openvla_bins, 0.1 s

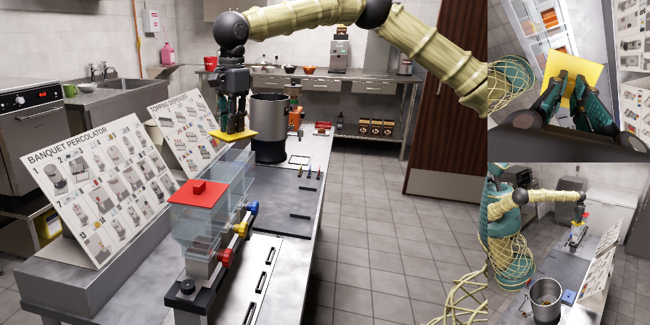R -29 -98 873, 0 93 38, -64 -29 71, 15. Base. Camera 614, 0 -93 -38

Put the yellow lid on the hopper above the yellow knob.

125 131 114 128 114 123 17 128 128 128
